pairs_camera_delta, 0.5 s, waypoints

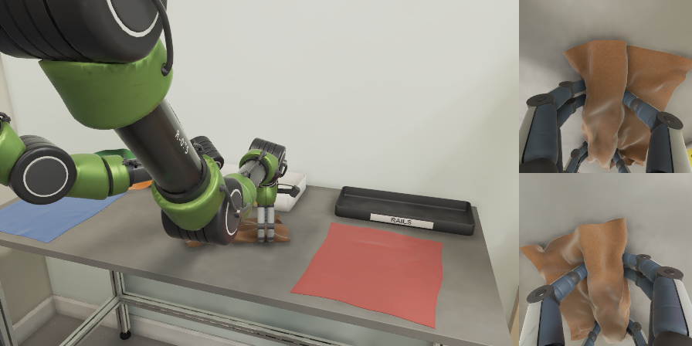R 15 150 1110, 1 94 35, 1 35 -94, 45, tips 0 -31 144, 12 31 146, -12 31 146. L -124 152 1108, 1 94 34, -1 -34 94, 45, tips 0 30 144, 12 -32 146, -12 -31 146. Base. Camera 566, 0 -93 -37

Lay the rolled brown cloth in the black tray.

R: position x=-1 y=+0 z=-3 rotation rx=-1.1 ry=+0.0 rz=+0.1 grip=-15 thumb thumb_x=+0 thumb_y=+31 thumb_z=-11 index index_x=+0 index_y=-25 index_z=-7 middle middle_x=+0 middle_y=-25 middle_z=-7 | L: position x=-1 y=-1 z=-2 rotation rx=-0.8 ry=-0.1 rz=+0.2 grip=-16 thumb thumb_x=+0 thumb_y=-30 thumb_z=-11 index index_x=+0 index_y=+26 index_z=-7 middle middle_x=+0 middle_y=+25 middle_z=-7 | base forward=+0 left=+0 turn_left=+0.0
